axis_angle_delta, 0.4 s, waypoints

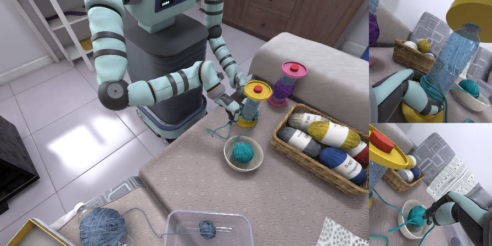R 549 -97 149, 24 0 -97, 97 3 24, 0, tips 12 44 102, 19 38 104, 3 36 105. L 535 55 35, 36 -90 -26, -93 -37 0, 45, tips 14 -14 104, 18 -73 107, 4 -72 105. Camera 735 -471 677, -46 37 -81, 67 74 -4

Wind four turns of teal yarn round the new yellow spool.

right position: 6.9 8.3 0.8; rotation: -0.02 0.49 0.87 18.2; thumb: 0.4 1.3 -0.7; index: -0.3 -1.1 -0.6; middle: 0.2 -0.6 -0.3
left position: 0.0 0.0 -0.2; rotation: -0.16 0.98 -0.10 0.3; gripper: 3.1; thumb: 0.0 -1.9 -0.4; index: 0.0 0.5 0.0; middle: 0.0 1.2 -0.2
